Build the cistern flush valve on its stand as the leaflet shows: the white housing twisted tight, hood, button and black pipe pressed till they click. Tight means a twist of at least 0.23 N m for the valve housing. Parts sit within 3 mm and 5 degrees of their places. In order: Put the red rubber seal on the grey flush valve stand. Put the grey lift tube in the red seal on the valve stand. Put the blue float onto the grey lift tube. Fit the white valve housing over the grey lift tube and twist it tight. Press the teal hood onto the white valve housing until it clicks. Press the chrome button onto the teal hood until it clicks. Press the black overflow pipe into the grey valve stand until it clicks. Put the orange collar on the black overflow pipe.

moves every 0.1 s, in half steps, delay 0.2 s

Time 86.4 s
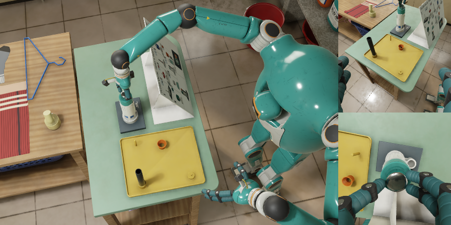C561 R444856467494600497459500591032t500476646i512525647m488526647e509788509 L536820360443558558573504568126t500575645i512426647m488426647e626834318

Rt500497500
R500496500
R501478501
R506460497
R512458478497500503500
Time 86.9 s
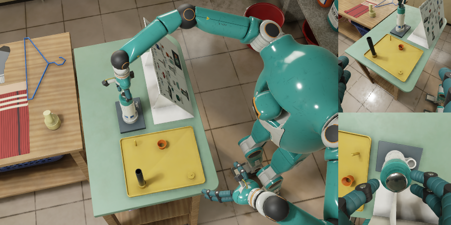C561 R444856467494600498459500591044t500469646i512530647m488531647e509788509 L536820360443558558573504568126t500575645i512426647m488426647e626834318

R521466454495496506500
R528476428491490513500
R535486412485486519500
R538496409481484523500e512474511
R534504417480482525500e510480512
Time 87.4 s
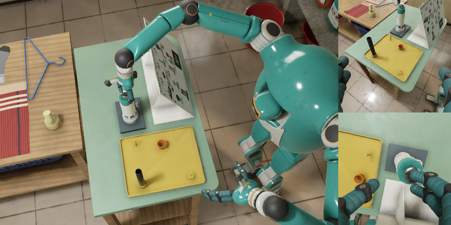C561 R449847455486599491454501589045t500469646i512530647m488531647e511781510 L536820360443558558573504568126t500575645i512426647m488426647e626834318

R530512421477482525500e506490511
R528518425478482523500
R528520428480482525500
R527526430480482525500
R526530428477482525500
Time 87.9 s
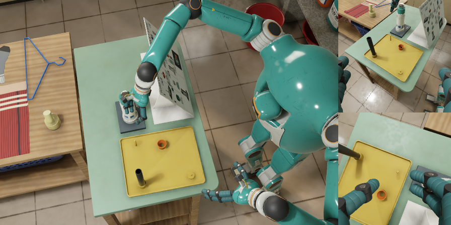C561 R457849432467590470440505580045t500469646i512530647m488531647e513778511 L536820360443558558573504568126t500575645i512426647m488426647e626834318

R524536430477482525500
R524542430480482525500
R526546428481482523500
R524550424482484522500
R521552424482486519500
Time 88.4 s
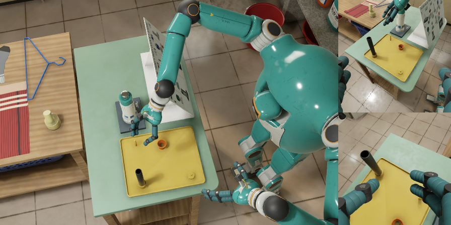C561 R463858412455572447426503567045t500469646i512530647m488531647e510785505 L536820360443558558573504568126t500575645i512426647m488426647e626834318

R512542440488490513500
R504530460493496507500e492542473
R499514477e498518482
hold
hold
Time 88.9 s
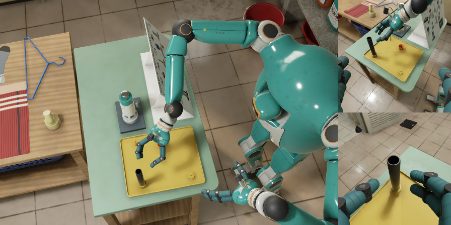C561 R467869396452560436420501560045t500469646i512530647m488531647e506800498 L536820360443558558573504568126t500575645i512426647m488426647e626834318

hold
R488512489t500502500i500498500m500498500
R476526475501500501500t500504499i500497499
R475530471t500501500i500498500
R478526474
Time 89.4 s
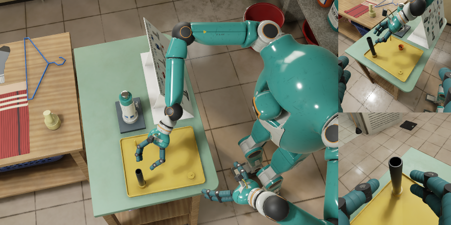C561 R465871394452560436420500561043t500469646i512530647m488530647e506802495 L536820360443558558573504568126t500575645i512426647m488426647e626834318

R481522479t500499500
R485518484
R491510489
hold
hold
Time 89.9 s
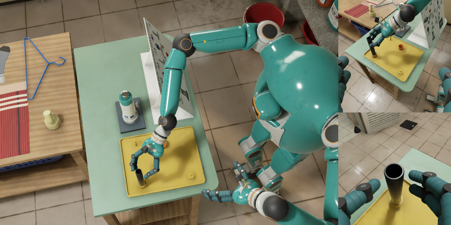C561 R460877388452560437420500561041t500470645i512528647m488529647e506807488 L536820360443558558573504568126t500575645i512426647m488426647e626834318

hold
Rt500505500i500495500m500495500
hold
Ri500495500m500495500
Rt500505500i500495500m500495500
Rt500504500i500495500m500495500
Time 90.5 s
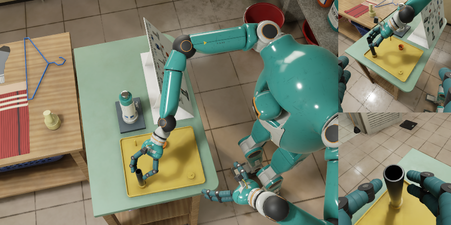C561 R460877387452560437420500561033t500475645i512524647m488525647e506807488 L536820360443558558573504568126t500575645i512426647m488426647e626834318

Rt500504500i500495500m500495500
Rt500504500i500495500m500495500
Rt500504500i500495500m500495500
Rt500499500i500499500m500495500
Rt500501500i500499500m500499500
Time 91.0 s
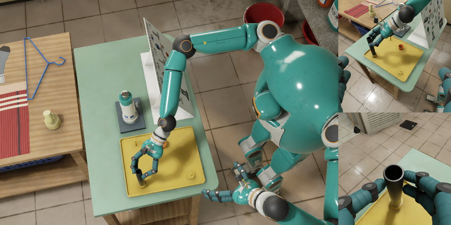C561 R460877387452560437420500561022t500479646i512519647m488518647e506807488 L536820360443558558573504568126t500575645i512426647m488426647e626834318

Rt500506498i500495498m500496498
Rt500513496i500492497m500494497
Rt500512496
Ri500492497m500493498
R500490500
R500474500
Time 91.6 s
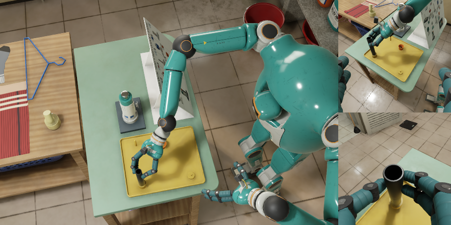C561 R460877387452560437420500561020t500480645i512518647m488517646e506807488 L536820360443558558573504568126t500575645i512426647m488426647e626834318

R500460503t500510497
R497454509
R490452526501498499500e505446518
R479452552e506442538
R470456573501498499500e506446555
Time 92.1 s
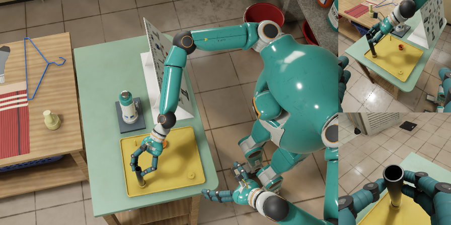C561 R459868389452560437420500560019t500480645i512518646m488517646e507798490 L536820360443558558573504568126t500575645i512426647m488426647e626834318

R464460586501494499500e512442558
R464468589501492499500e519434545
R465470585501492499500e526424516
R462474582503492500500e532422489
R460470575501492501500t500511495i500491497m500492497e526442489
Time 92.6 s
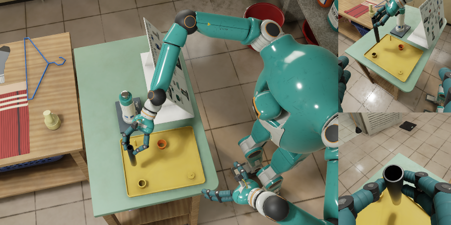C561 R451858410456561435417500556019t500481646i512518646m488517646e511781502 L536820360443558558573504568126t500575645i512426647m488426647e626834318

R464476571501490499500e513474515
R460484578503490497500e500502538
R454484588504490498500t500511496e496514551
R448480591503488500500e495520547
R448486591503488497500e491528536
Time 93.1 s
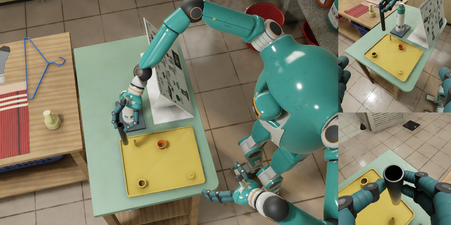C561 R440851431462562432413500548019t500481645i512518646m488516646e514775509 L536820360443558558573504568126t500575645i512426647m488426647e626834318

R448490591503488497500
R450488590501488499500
R452496592501488501500
R454502594501488501500
R469512589501490499500
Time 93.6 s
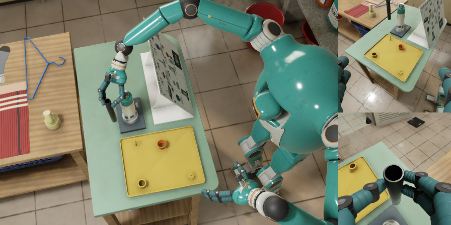C561 R427847456471564429408500538019t500481645i512518646m488516646e511785516 L536820360443558558573504568126t500575645i512426647m488426647e626834318

R489522582501492499500
R514528570500494500500
R537536557500494500500
R557542539
R572546526500498500500
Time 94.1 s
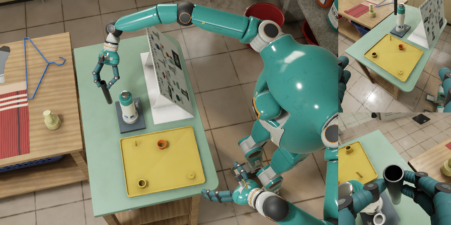C561 R424853479477565428405500530019t500481645i512518646m488516646e510794523 L536820360443558558573504568126t500575645i512426647m488426647e626834318

R568536512500498500500i500490497e531474561
R550526505t500513495i500489496m500492497
R528514502m500491497
hold
hold
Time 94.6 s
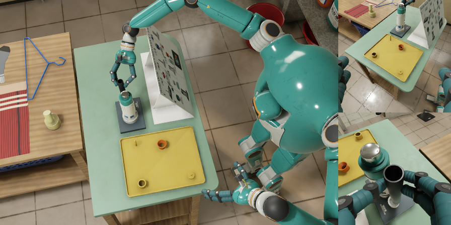C561 R439863484478565427404499529019t500481645i512518646m488516646e517788537 L536820360443558558573504568126t500575645i512426647m488426647e626834318

R499508499
R499516499497498500500
R499518499
R500518500499500501500
R500516500
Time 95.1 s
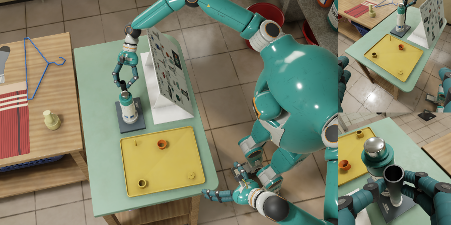C561 R440865484478565427404500528019t500481645i512517646m488516646e516790536 L536820360443558558573504568126t500575645i512426647m488426647e626834318

R500516500
R500516500
R500516500
R500516500
R500516500
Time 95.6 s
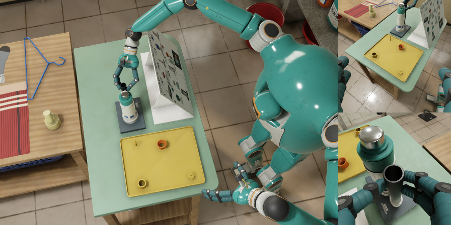C561 R440870484478564427404499528019t500481645i512517646m488516646e515793536 L536820360443558558573504568126t500575645i512426647m488426647e626834318

hold
hold
R500502500
R500496500
R500494500
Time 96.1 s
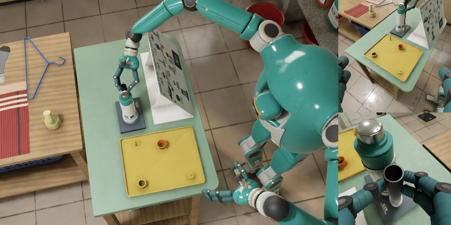C561 R440871484478564426404499528018t500481645i512517646m488516646e515794536 L536820360443558558573504568126t500575645i512426647m488426647e626834318

Rt500511496i500490497m500493498
Rt500510497i500491497m500494498
Rt500511496i500490497m500493498
Rt500509497i500492497m500494498
Rt500503499i500497499m500498499
